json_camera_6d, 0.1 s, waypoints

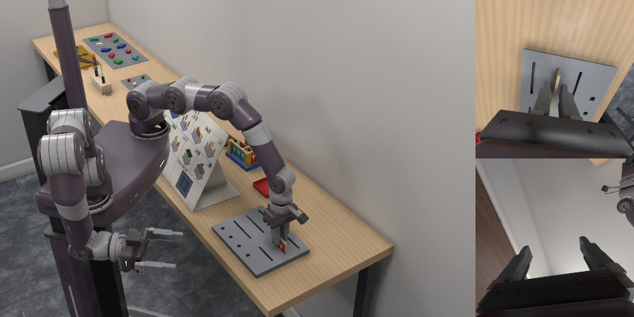R -152 228 1384, 100 9 -4, 9 -61 79, 94. L 130 246 1766, 2 82 57, -84 32 -43, 20. Base. Camera 1238, -2 -83 -56
{"right": {"position": [-0.152, 0.228, 1.384], "rotation": [-0.045, 0.790, 0.611, 0.086, -0.606, 0.790], "gripper": 0.094}, "left": {"position": [0.130, 0.246, 1.766], "rotation": [0.537, 0.470, -0.700, -0.843, 0.317, -0.434], "gripper": 0.020}, "base": [0.000, 0.000, 0.000]}

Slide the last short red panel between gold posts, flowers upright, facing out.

{"right": {"position": [-0.152, 0.227, 1.385], "rotation": [-0.045, 0.791, 0.610, 0.078, -0.606, 0.792], "gripper": 0.094}, "left": {"position": [0.130, 0.244, 1.766], "rotation": [0.526, 0.470, -0.709, -0.850, 0.316, -0.421], "gripper": 0.000}, "base": [0.000, 0.000, 0.000]}
